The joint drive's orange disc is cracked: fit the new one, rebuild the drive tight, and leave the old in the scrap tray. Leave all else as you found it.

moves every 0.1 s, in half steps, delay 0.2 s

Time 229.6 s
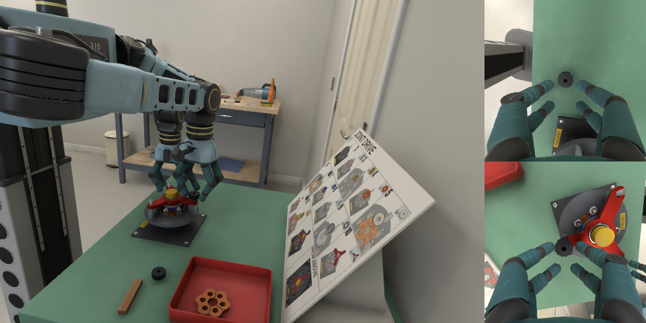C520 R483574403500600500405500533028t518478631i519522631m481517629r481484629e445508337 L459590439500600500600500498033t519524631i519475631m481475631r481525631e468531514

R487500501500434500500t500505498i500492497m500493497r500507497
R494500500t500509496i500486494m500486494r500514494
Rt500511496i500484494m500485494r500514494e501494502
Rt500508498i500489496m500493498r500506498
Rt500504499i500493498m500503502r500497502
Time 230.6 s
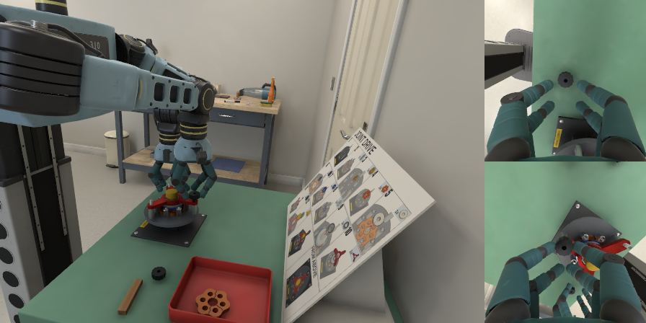C520 R480574403500600501407500464022t519480630i519518631m481509628r481491628e444507336 L459590439500600500600500498033t519524631i519475631m481475631r481525631e468531514

R521498493498656499500t500505499i500492498m500499500r500501500 L498524501
R520498489500660500500t500506499i500491497m500497499r500502499
R517498484501662498500i500490497m500496499r500504499e499504498 L498506499t500494500i500511500m500511500r500489500
R514498479501662498500t500508498i500489496m500496498r500504498e496502493
R508498477500662500500i500488495m500496498r500504498e494502490 Lt500494500i500505500m500506500r500495500
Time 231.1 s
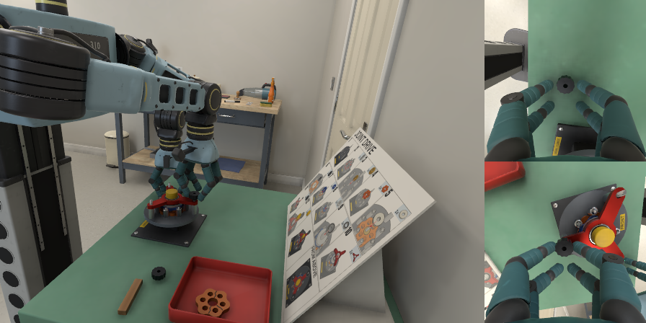C520 R484574402500600500414500551021t519480631i519517631m481510629r481490629e445508338 L459594439500600500600500498033t519524631i519475631m481475631r481525631e467533514

R505498474500660500500e492502485 Lt500499500m500504500r500495500
R501500482500608500500t500504499i500494498m500499500r500501500 Lt500496499i500506498m500503499r500497499
R497498497500516500500t500499500i500500501m500501501r500499501 Lt500493498i500512496m500508497r500491497
R495498511500426500500t500497500i500502500m500503501r500497501 Lt500491496i500516494m500511495r500489495
R492498521500370500500t500495500i500504500m500505501r500495501
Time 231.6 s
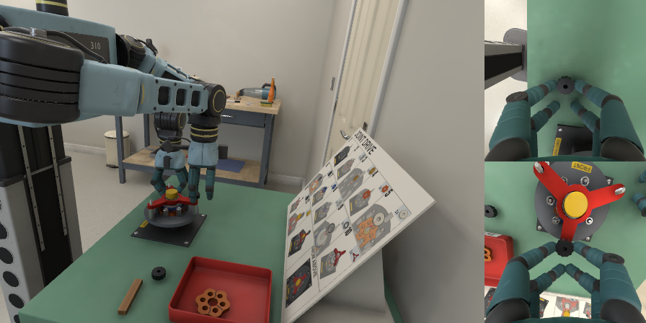C520 R487574398500600500502500600021t518481631i519518631m481507627r481493627e444509336 L459595439500600500600500498023t519520632i519481632m481485631r481515631e467533514

R488500522500348500500 Lt500490496i500516494m500507497r500493497
R484500521500340500500t500498500m500507501r500493501 Lt500490497m500504499
R479500517500340500500t500501500m500509501r500491501
R476498512500338500500t500501500m500509502r500491502
R473498507500340500500t500504500i500495500m500502502r500498502
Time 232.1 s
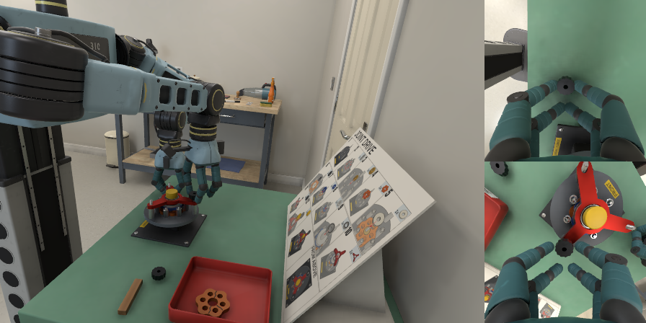C520 R485574401500600500436500577030t518476631i519522631m481512629r481488629e445508337 L459595439500600500600500498020t519519630i519483631m481493627r481506627e467533514

R473498501500340500500t500504500
Rt500504500r500502501
R496500501500484500500t500501499i500498499m500499499r500501499e500496500
R510500503500574500500t500504499i500494498m500494498r500505498
R518500501500630500500t500507498i500489496m500490496r500510496
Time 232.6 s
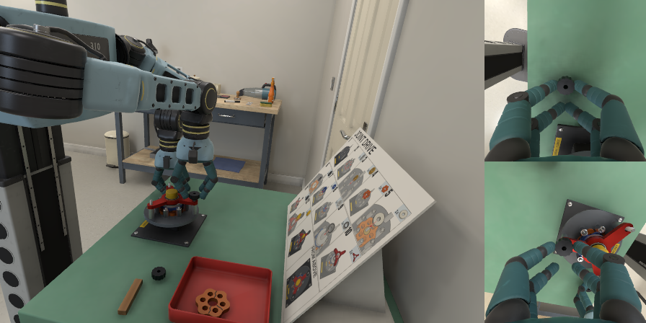C520 R481574403500600500402500483024t518479631i519519631m481518631r481482631e444507336 L459595439500600500600500498020t519519631i519483631m481494628r481507627e467533514

R520500495501652498500t500508498i500489496m500490496r500510496
R520500489501660498500t500509497i500488496m500491497r500509497
R517498484500662500500e499504498
R514498479500662500500e497502495
R509498475500660500500e494502490
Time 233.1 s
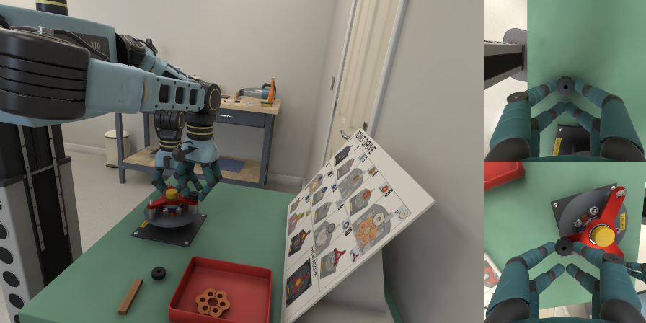C520 R484574402500600500414500551021t518480631i519517630m481508627r481492627e445508338 L459595439500600500600500498020t519519631i519483631m481494628r481507627e467533514

R503498474500660500500e492504485
R499498481500608500500t500504499i500494498m500499500r500501500e493502488
R497498497500516500500t500499500i500499500m500500499r500500499
R495498511500426500500t500497500i500502500m500502500r500498500
R490500520500370500500t500496500i500503500m500504500r500496500
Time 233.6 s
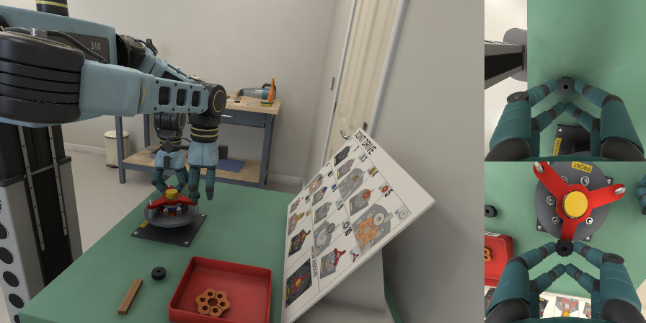C520 R487574398500600500502500600021t518481630i519517631m481507627r481493627e444509336 L459595439500600500600500498020t519519631i519483631m481494628r481507627e467533514

R488500522500348500500
R484500521500342500500m500504501r500496501
R481498518501340498500t500501500i500502500m500509502r500491502
R476498512501338498500t500501501m500510503r500490503
R473498507501338498500t500503501i500496500m500505503r500495503
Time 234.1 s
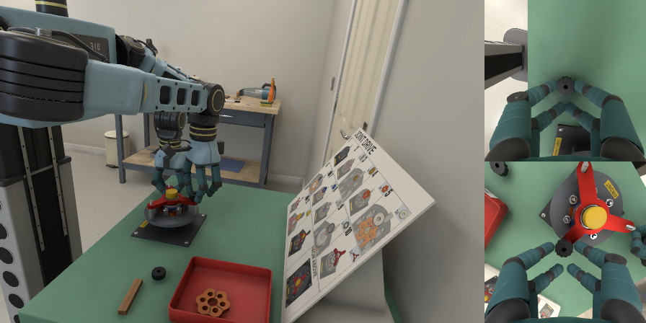C520 R485574401500600500436500577028t518477630i519521631m481511628r481489627e445508337 L458595439500600500600500498020t519519631i519483631m481494628r481507627e467533514

R473500501500340500500t501504500
R476500498500366500500t501505500
R484500498500412500500t500502499i500498499m500498499r500502499e497492495
Rt500505498i500493497m500493497r500507497
Rt500508497i500489496m500489496r500511496
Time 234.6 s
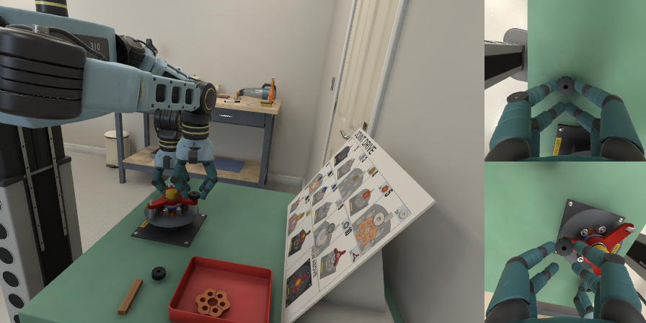C520 R481574403500600500402500481023t519479631i519519631m481518631r481482631e444508336 L458595439500600500600500498020t519519631i519483631m481494628r481507627e467533514

hold
Rt500508498i500488496m500493498r500507498
R498498499500508500500t500510497i500486495m500494498r500506498
R504498501500548500500t500511496i500484494m500494497r500506497
R512498503500596500500t500512496i500483493m500493497r500506497
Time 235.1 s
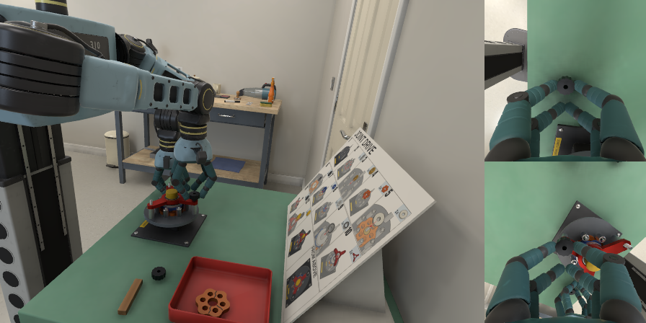C520 R480574403500600501407500462021t519481630i519518630m481508627r481492627e444507336 L459595439500600500600500498020t519519631i519483631m481494628r481507627e467533514

R518498501500634500500
R521498497500652500500i500483494r500506498
R521498491500658500500
R518498486500660500500e501502502
R515498481500662500500e501496498
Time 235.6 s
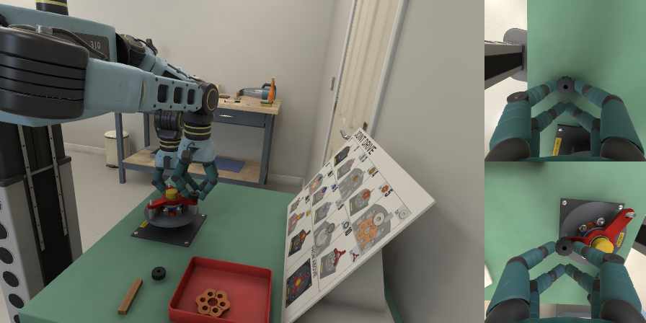C520 R483574403500600500402500521020t519481630i519517630m481506627r481494627e445508337 L459595439500600500600500498020t519519631i519483631m481494628r481507627e467533514

R510498478500662500500e498498493 Le504500499
R505498474500662500500
R500496475500646500500t500509497i501487495m500495498r500504498
R497498489500564500500t500503499i500495498m500498499r500501499
R495498505500468500500t500499500i500501500m500501500r500499500
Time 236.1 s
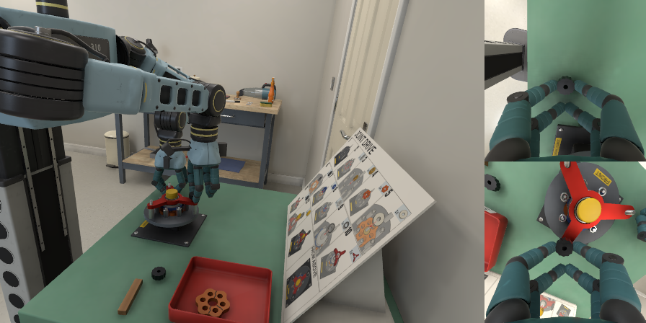C520 R487574400500600500474500596020t519481630i519517631m481506627r481494627e444508336 L459595439500600500600500498020t519519631i519483631m481494628r481507627e468533514

R491498516500392500500t500496500i500503500m500503500r500497500
R488498522498354499500t500495500i500503500m500504500r500496500
R486498521498342499500
R482498520500340500500t500499500i500502500m500508502r500492502
R477500515500340500500t500501500m500510503r500490503
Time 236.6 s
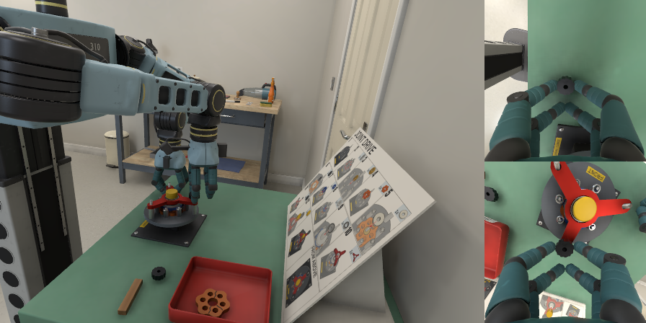C520 R486574400500600500464500593026t519478630i519520631m481508627r481491627e444508337 L458595439500600500600500498020t519519631i519483631m481494628r481507627e468533514

R475500510500340500500t500504501i500496501m500506504r500494504
R474500503500340500500i500495500
R475498500500356500500t500504500i500496500
R488498499500436500500t500502499i500497499m500498499r500502499e499494498
R502498501500530500500t500505497i500491496m500492496r500509496e503498505
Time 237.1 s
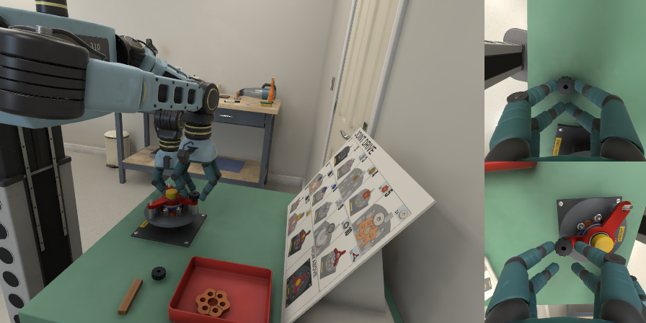C520 R482574403500600500400500501024t519479631i519519631m481517631r481482631e444508337 L458595439500600500600500498020t519519631i519483631m481494628r481507627e468533514

R515500500500608500500t500510496i500485493m500485493r500515493
R521500497500644500500t500511496i500484493m500486494r500514494
R521498491500656500500t500511497i500484494m500489496r500511496
R520498487500660500500t500511497
R515498481500660500500r500506498e499502498
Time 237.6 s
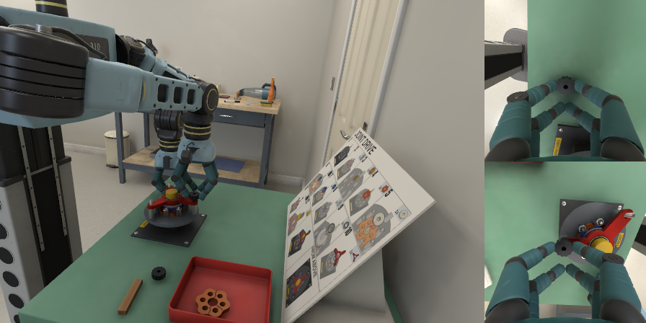C520 R483574403500600500402500521020t519480630i519516630m481506626r481493626e445508337 L458595439500600500600500498020t519519631i519483631m481494628r481507627e468533514

R512498478500662500500e494500490
R507498475498662499500
R502498476498646499500t500508497i500487495m500496498r500504498
R499498489500564500500t500502499i500495498m500499499r500502499
R495498505500468500500t500499500i500501500m500501500r500499500
